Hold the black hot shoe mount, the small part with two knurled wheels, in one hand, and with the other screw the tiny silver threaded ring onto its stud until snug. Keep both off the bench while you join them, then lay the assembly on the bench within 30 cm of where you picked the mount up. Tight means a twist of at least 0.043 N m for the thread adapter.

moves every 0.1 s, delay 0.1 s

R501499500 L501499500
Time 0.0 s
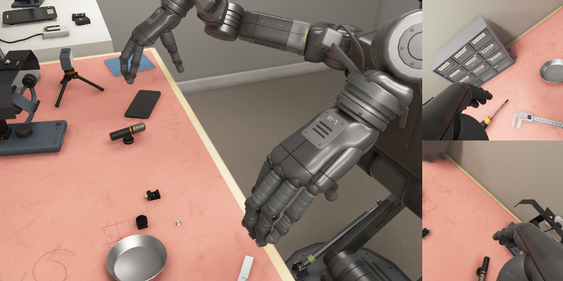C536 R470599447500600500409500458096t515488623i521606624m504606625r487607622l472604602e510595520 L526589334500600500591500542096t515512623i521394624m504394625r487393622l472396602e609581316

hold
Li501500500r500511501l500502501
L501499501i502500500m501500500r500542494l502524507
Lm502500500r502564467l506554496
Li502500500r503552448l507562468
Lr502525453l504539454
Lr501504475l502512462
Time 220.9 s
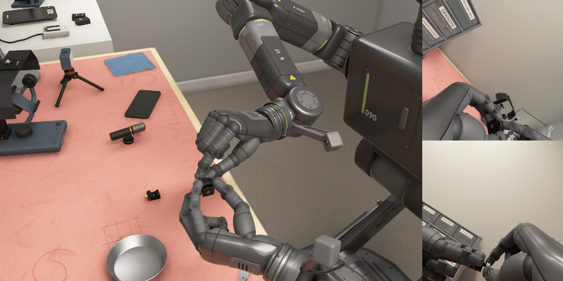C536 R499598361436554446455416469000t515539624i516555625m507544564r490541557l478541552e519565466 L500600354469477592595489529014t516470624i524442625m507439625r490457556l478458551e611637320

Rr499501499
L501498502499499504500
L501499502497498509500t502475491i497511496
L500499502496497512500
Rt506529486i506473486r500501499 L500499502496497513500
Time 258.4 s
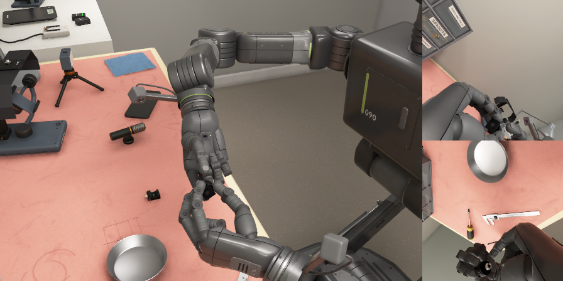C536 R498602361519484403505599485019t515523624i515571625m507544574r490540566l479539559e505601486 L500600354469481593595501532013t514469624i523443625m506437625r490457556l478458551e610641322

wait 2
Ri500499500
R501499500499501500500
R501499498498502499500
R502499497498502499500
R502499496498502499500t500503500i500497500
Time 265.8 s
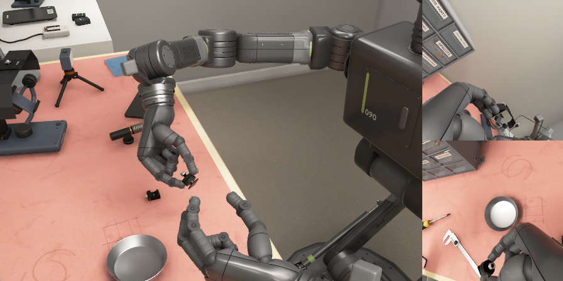C536 R489616380570544444433568470009t515529624i515562625m507545563r490543556l478542551e505599485 L502593339469481593595501532036t515479624i524428625m506428626r490460566l479461560e610636320

R495507506503487517500
R496507506503487516500
R496508506503488516500
R496508506503488517500
R496509506503487517500
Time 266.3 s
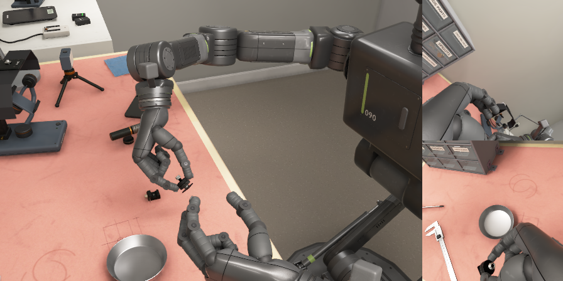C536 R486622383564568464424548455009t515529624i515562625m507545563r490543556l478542551e505597483 L502593339469481593595501532036t515479624i524428625m506428626r490460566l479461560e610636320

R497508505503487517500
R498509505503487517500
R498509505503487517500
R498510505503487516500
R499510504503487516500e500498502
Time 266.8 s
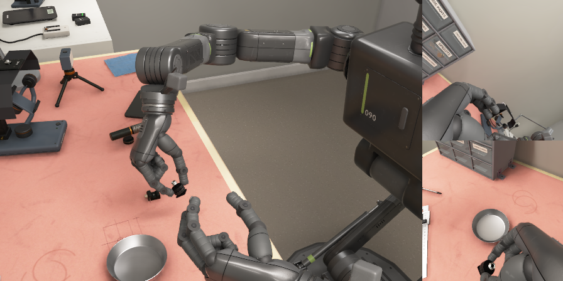C536 R484627386549585479424530442009t515529624i515562625m507545563r490543556l478542551e505597483 L502593339469481593595501532036t515479624i524428625m506428626r490460566l479461560e610636320

R500511504503487517500e500498503
R500511504503487517500e500499504
R500511503503487517500
R501512502503487516500
R501512502503487516500
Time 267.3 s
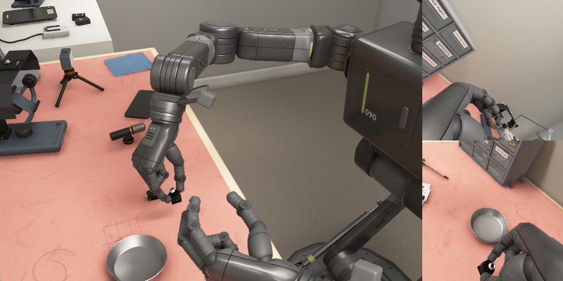C536 R482634388524597494435511425009t515529624i515562625m507545563r490543556l478542551e505596486 L502593339469481593595501532036t515479624i524428625m506428626r490460566l479461560e610636320

R501512502502488516500
R502512503502490514500
R502513503502492511500
R501515502501495506500
R500515501
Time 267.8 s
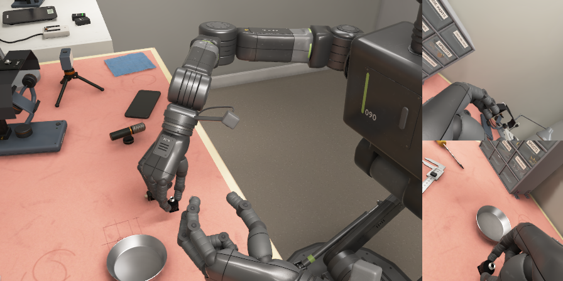C536 R482640388502600500447501415009t515529624i515562625m507545563r490543556l478542551e505598487 L502593339469481593595501532036t515479624i524428625m506428626r490460566l479461560e610636320

R500512501
R501508501
hold
R501500501
hold
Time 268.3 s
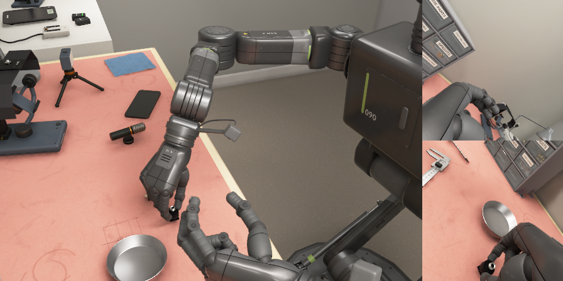C536 R482646388501600500449500414009t515529624i515562625m507545563r490543556l478542551e505601488 L502593339469481593595501532036t515479624i524428625m506428626r490460566l479461560e610636320

hold
R501500501
R501502502500500501500
R501503502
R501503502
R500502501
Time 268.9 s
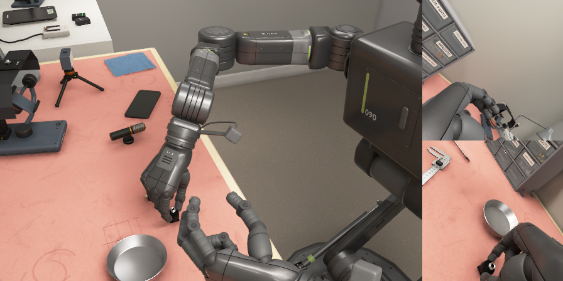C536 R482647388500600500449500414009t515529624i515562625m507545563r490543556l478542551e505602488 L502593339469481593595501532036t515479624i524428625m506428626r490460566l479461560e610636320

R500501501
R500501501
R501501501
R501501501
R501501501e500498500
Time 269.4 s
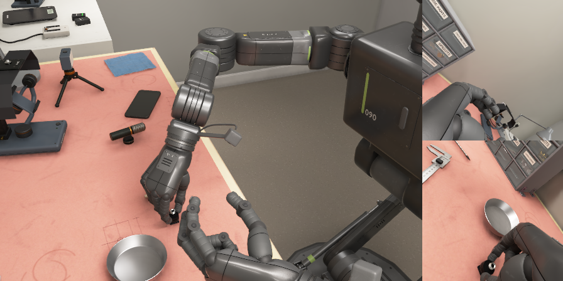C536 R482648388500600500449500414009t515529624i515562625m507545563r490543556l478542551e505602488 L502593339469481593595501532036t515479624i524428625m506428626r490460566l479461560e610636320

hold
R500499501
R500499502
hold
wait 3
Rt501511497i502490497
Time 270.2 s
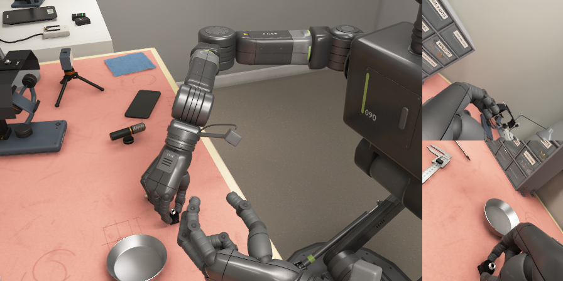C536 R482648388500600500449500414010t515529624i515563625m507545563r490543556l478542551e504601488 L502593339469481593595501532036t515479624i524428625m506428626r490460566l479461560e610636320

Rt500503499i500497499
Rt500499500i500501500
Rt500499500i500501500
Rt500498500i500502500
Rt500498500i500502500
Rt500494500i500507500m500500502r500499502l500499501
Rt500489500i500512500m500499505r500498504l500498504
R501498501t500491500m500500506r500497505l500499503
Rm499500506r500499506l501499505
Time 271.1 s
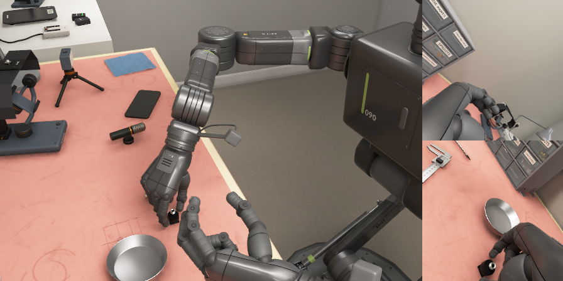C536 R482648388500600500449500414026t515518624i515575625m507544567r490541559l478540554e504601488 L502593339469481593595501532036t515479624i524428625m506428626r490460566l479461560e610636320

Rm499500506
Rr500500504l500500503
Rm500499503l500500502
Rm500499502r500500502l500500502
Rr500500502
hold
R501498501l501499501
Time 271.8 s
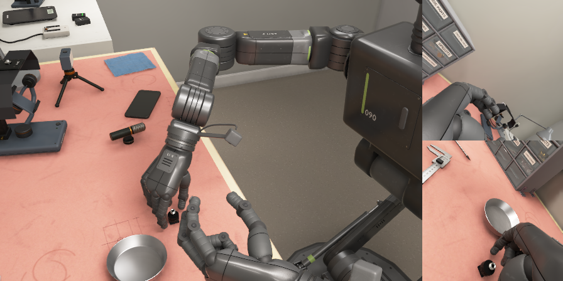C536 R482648388500600500449500414029t515516624i515577625m506543574r490541566l478540559e504601488 L502593339469481593595501532036t515479624i524428625m506428626r490460566l479461560e610636320

R501493501
R501487501
R500482502
R501478503
R501469507
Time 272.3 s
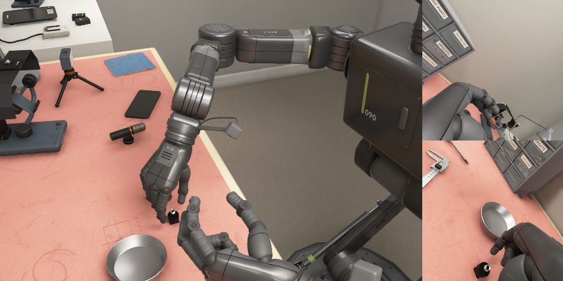C536 R482642389500600500449500414029t515516624i515577625m506543574r490540566l479539560e505599488 L502593339469481593595501532036t515479624i524428625m506428626r490460566l479461560e610636320

R503462513
R504459520
R505463524
R504472522
R504483516
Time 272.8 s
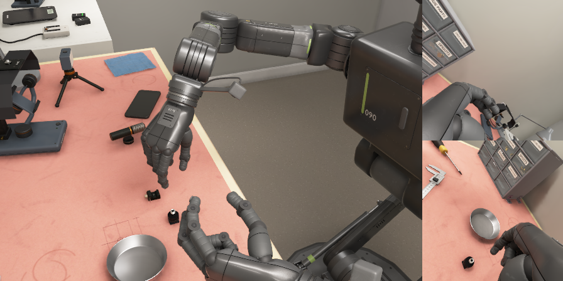C536 R483626396499600500449500414029t515516624i515577625m506543574r490540566l479539560e505592494 L503593339469481593595501532036t515479624i524428625m506428626r490460566l479461560e610636320

R502492508
R501497503
hold
hold
hold
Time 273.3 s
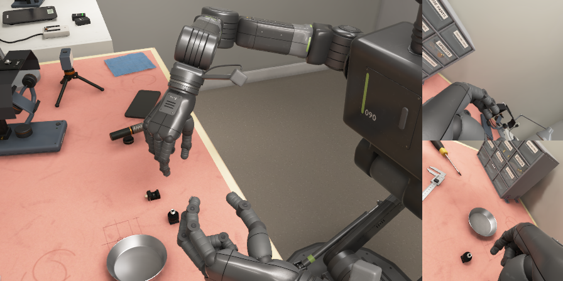C536 R484623399500600500449500414029t515516624i515577625m506543574r490540566l479539560e505591497 L502593339469481593595501532036t515479624i524428625m506428626r490460566l479461560e610636320

hold
hold
hold
hold
hold
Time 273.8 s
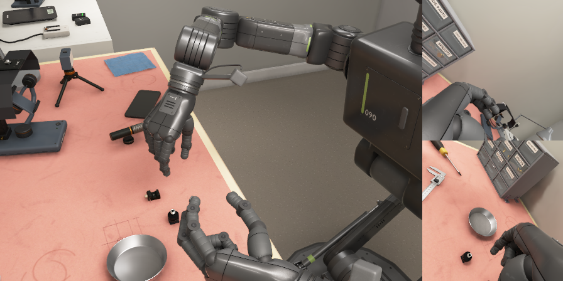C536 R484623399500600500449500414029t515516624i515577625m506543574r490540566l479539560e505591497 L502593339469481593595501532036t515479624i524428625m506428626r490460566l479461560e610636320

done
